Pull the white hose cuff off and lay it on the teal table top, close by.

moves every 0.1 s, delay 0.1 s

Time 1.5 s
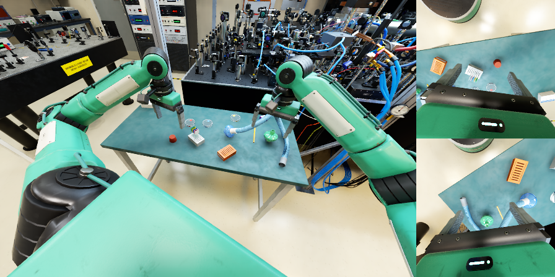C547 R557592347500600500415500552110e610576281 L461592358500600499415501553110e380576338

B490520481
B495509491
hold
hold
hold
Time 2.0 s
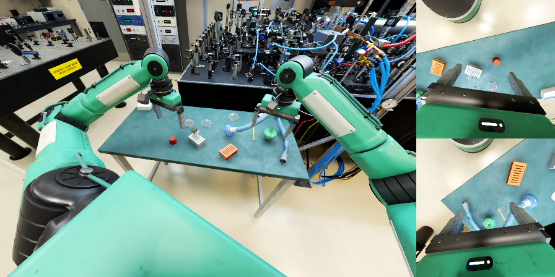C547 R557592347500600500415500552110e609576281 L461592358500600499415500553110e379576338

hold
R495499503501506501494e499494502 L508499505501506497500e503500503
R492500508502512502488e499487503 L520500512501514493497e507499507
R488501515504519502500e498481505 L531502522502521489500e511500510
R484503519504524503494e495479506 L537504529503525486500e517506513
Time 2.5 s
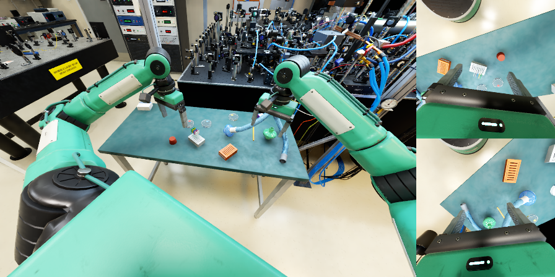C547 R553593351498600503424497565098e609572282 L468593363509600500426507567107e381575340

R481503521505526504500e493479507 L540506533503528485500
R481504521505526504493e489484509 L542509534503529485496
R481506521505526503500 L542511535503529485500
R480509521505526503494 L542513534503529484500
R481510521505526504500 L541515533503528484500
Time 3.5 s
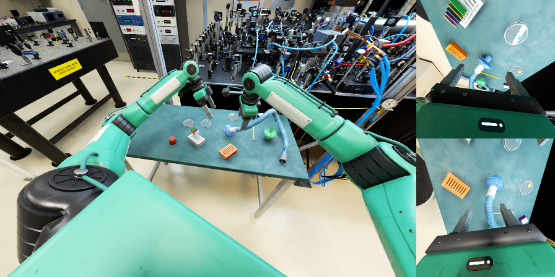C547 R535603373498597522509478597067e594570291 L508609394550582474527514595100e414596353

R493515512505524503500 L530523503503526486500
R495515509505522503494 L525521497503524487500
R498513506504518502500 L518517493502520489500
R499509504503513502500 L512512492502514492500
R500504501502507501500 L506506494501507496500
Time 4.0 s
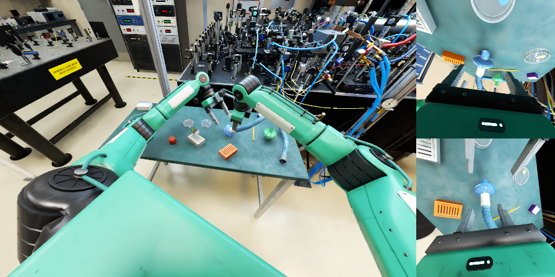C547 R532611378503596529543473586055e589576292 L519619393553573456563501578097e427602354

R500501499 L502501497501503499497
L500499499500500500497
L500499499
hold
hold
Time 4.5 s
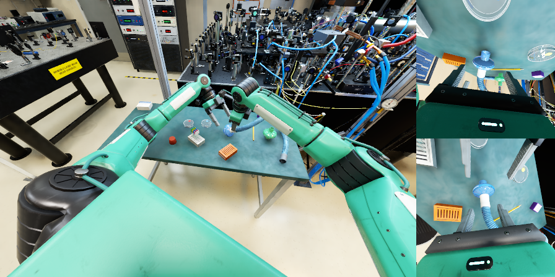C547 R532612378503596529545472585055e589576292 L520620393553572455564500577094e428603354

hold
hold
R501498498 L501498498
R501497497 L501497497
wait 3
R500506501500501500500 L505509492500502500500
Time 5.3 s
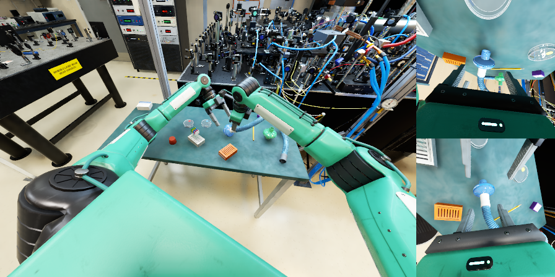C547 R533611378503596529545472585055e589576292 L520619393553572455564500577094e427603354

R499514503500502501500 L510518485501504500500
R500523505500502501500 L515523482
R501526507500501500500e492509501 L516521484
R501523506 L513518487
R501515504 L509512490
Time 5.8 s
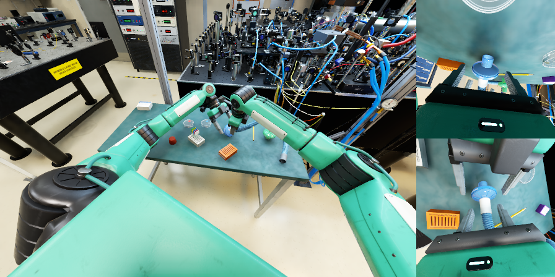C547 R532622381503596529547473584055e586580292 L526630386551572454567500574094e430608351

R501509501 L506506493
R500504500 L504502496
R500501499 L501500498
hold
R501499499500500500460 L500499499500500500460
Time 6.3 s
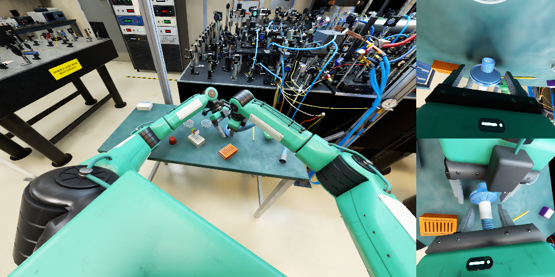C547 R533625382503596529547473584055e586582292 L528632384551572454567500574094e430610350

R500499499500500500460 L500498499500500500460
R500499499500500500460 L500499499500500500460
R500499499501500500473 L500499499500500500460
L500499499500500500490
L501499498500500500490
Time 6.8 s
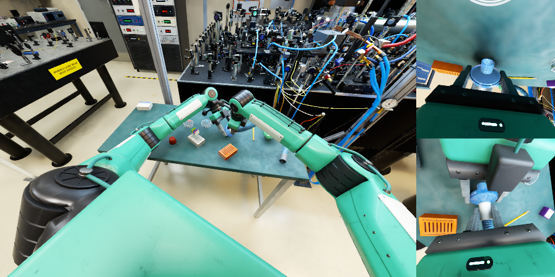C547 R533625382503596529547473584027e586582292 L528632384552572454567500574066e430610350

R501499499500500500500 L500498498500500500490
hold
R500499499
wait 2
R503496496497504503500 L500499499
R505494494493508506500
R506494493490510509500 L500500500
R505493493489511509500
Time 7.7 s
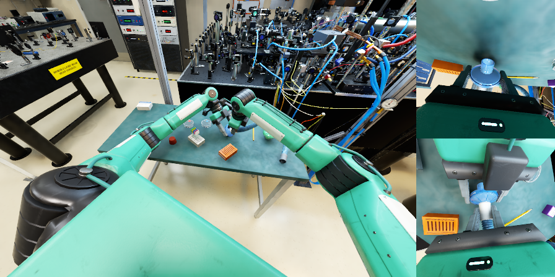C547 R533624381499597523554481582027e585582292 L529631383552572453567500574066e431610350

R505493492488512509500 L497502502
R505491492488511509500
R507490491491508507500 L497502502
R507490492495505505500 L499501500
R505494494498503502500
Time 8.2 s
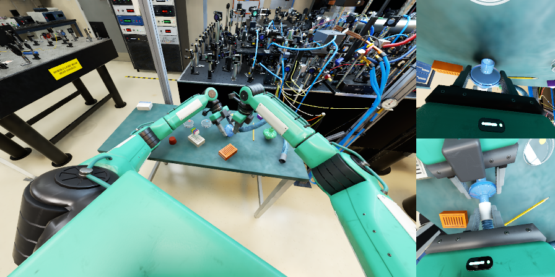C547 R536622378487599507568504573027e585582292 L528632384552572454567500574066e430610350

hold
hold
hold
hold
hold
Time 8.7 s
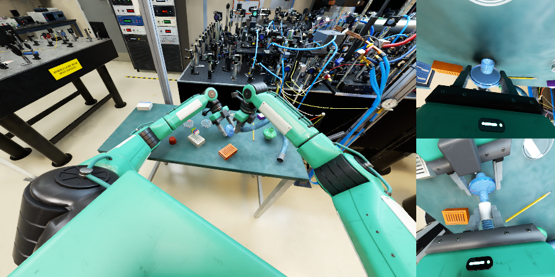C547 R536621377486599506570506571027e585582292 L528632384552572454567500574066e430610350

hold
hold
R501498498500499500500 L500500499500500500500
R503496496500494501500 L500500499498500498500
R505495492501487502500e509497498 L499500500497500496509
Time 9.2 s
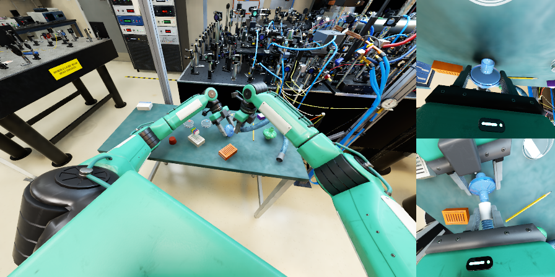C547 R537621377486599506569506572027e585582292 L528632384552571453567500574066e430610350

R507495490501479502500 L499500500497500497500
R507496488501474503500 L500500499499500499514
R505498488501471504500
R505500488501470504500 L500498499500500500487
R505501489500470503500
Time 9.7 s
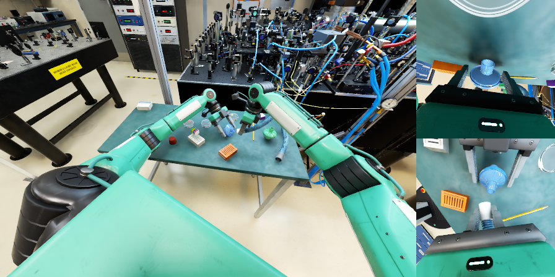C547 R539619372480598501532506594027e591583290 L528633384555568451567500574080e430611349

R504502489500470503500
R504503489500471503500
R504504489500471503500e500498500
R504505489499470503500e497496502
R504506489498470503500 L500499499500500500503
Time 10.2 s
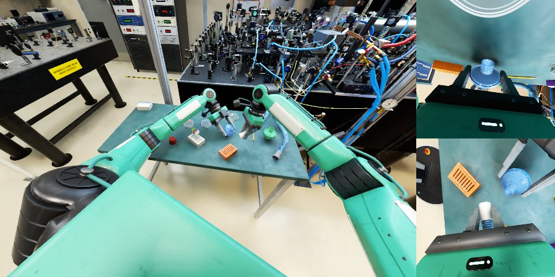C547 R542621367477597489479506598027e591582289 L528632384555568451567500574067e430611349

R504509489498471503500
R503511489498471503500
R503514490498473503500
R503517492499477502500
R502517494499486501500
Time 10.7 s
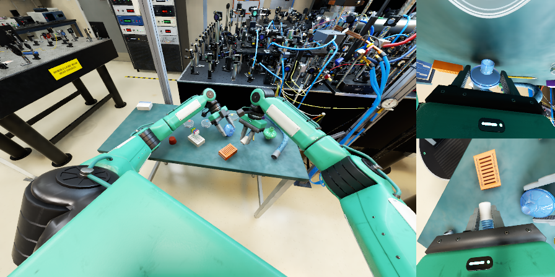C547 R543628363482595475434507574027e588584290 L528632385555568451567500574070e430611350

R501513496
R501507498
hold
hold
R500499498501500500519 L500499498501500500520
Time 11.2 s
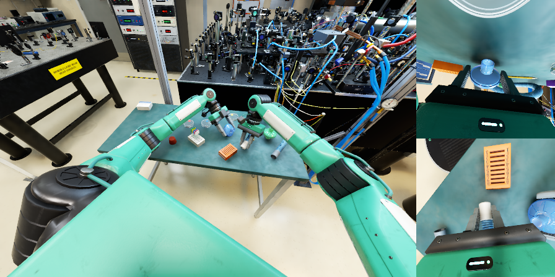C547 R544633362483595473428507569027e587585290 L528632385555568451567500574070e430611350

hold
hold
R500498499
hold
R500498499 L500498500
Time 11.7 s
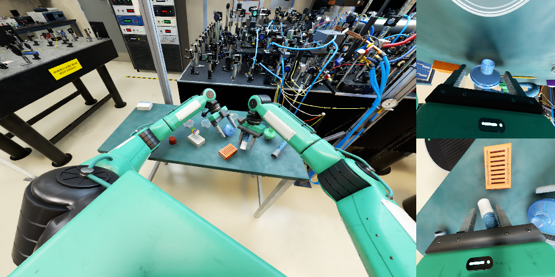C547 R544633362483595474428507569046e588585290 L528632384555568451567500574090e430611349

R501496499 L499497500
R502487501 L494491504
R503476504500500500514 L487483510
R504462507e496473508 L480472517
R506451508e498459509 L475464521
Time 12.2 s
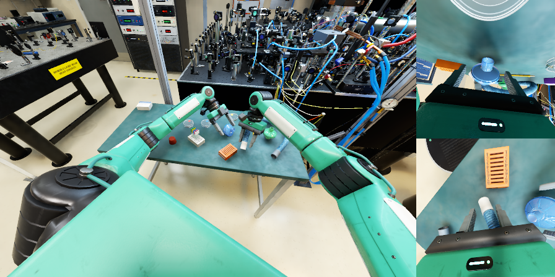C547 R544626363483595473428507569060e587580292 L524628388555568451567500574090e428608351

R508446508e497453509 L473460522
R507447508e492457508 L474460521
R506456507e490467505 L479467517
R504467505e489475505 L485475513
R502480502e492485503 L492485507
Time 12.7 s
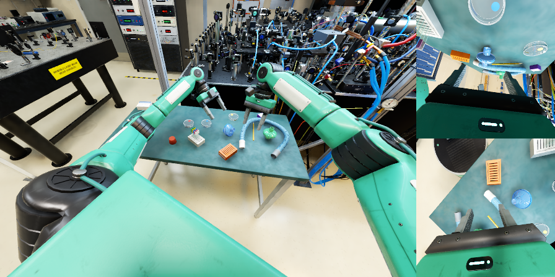C547 R548601368483595473428507569060e586560295 L511610399555568451567500574090e426597356

Re495494502 L497493502
hold
L500499498500500500500
hold
hold
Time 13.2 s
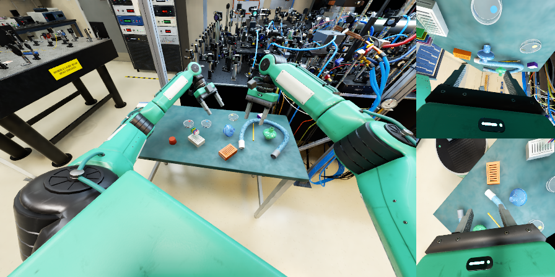C547 R548598368483595473428507569060e585559295 L510608400555568451567500574090e426597356

hold
hold
hold
hold
hold
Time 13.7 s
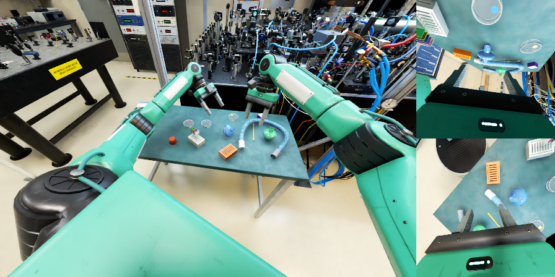C547 R548598368483595473428507569060e585559295 L510608400555568451567500574090e426597356

hold
hold
hold
hold
hold
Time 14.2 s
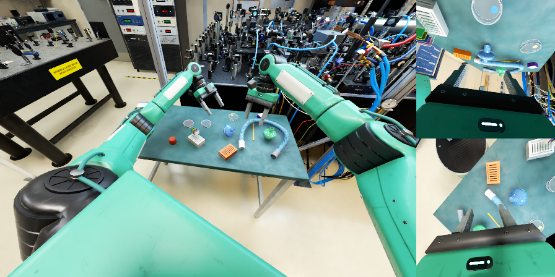C547 R548598368483595473428507569060e585559295 L510608400555568451567500574090e426597356

done
